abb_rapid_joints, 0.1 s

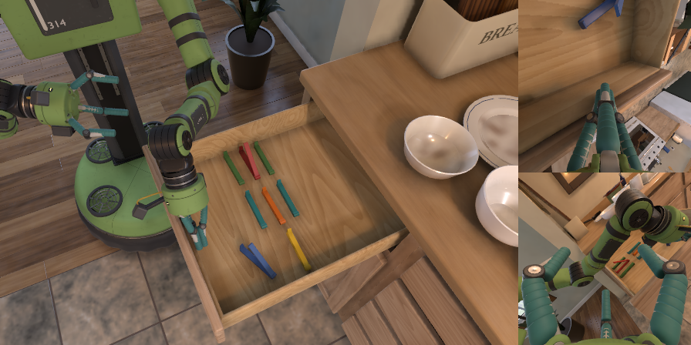R joints 6 13 -14 142 -119 63 -18, 395 21 263, 43 90 -7, 90 -44 -6, 102. L joints 46 7 -36 82 14 -86 146, 648 74 86, 57 -3 -82, 77 37 52, 2. Torso joints 650. Camera 956 23 843, -46 27 -85, 43 90 5
T_ROB_R: MoveAbsJ [5.7,13.3,-13.8,142.2,-119.4,62.6,-18.2], vmax, fine, tool0;
T_ROB_R: g_MoveTo 101.9;
T_ROB_L: MoveAbsJ [46.5,6.9,-36.3,81.8,14.1,-86.5,146.1], vmax, fine, tool0;
T_ROB_L: g_MoveTo 1.9;
Set_torso [650.1];

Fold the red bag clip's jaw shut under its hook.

T_ROB_R: MoveAbsJ [5.6,13.3,-13.8,142.3,-119.4,62.6,-18.2], vmax, fine, tool0;
T_ROB_L: MoveAbsJ [47.5,7.9,-34.9,84.3,15.8,-89.3,145.0], vmax, fine, tool0;
T_ROB_L: g_MoveTo 0.0;
